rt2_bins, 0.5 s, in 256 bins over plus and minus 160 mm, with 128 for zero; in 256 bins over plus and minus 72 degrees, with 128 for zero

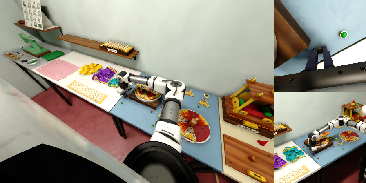R 640 366 817, 0 0 -100, -93 36 0, 15. Base. Camera 240 37 1449, 59 31 -74, 47 -88 0

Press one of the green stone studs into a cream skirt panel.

0 128 102 188 128 128 129 255 128 128 128
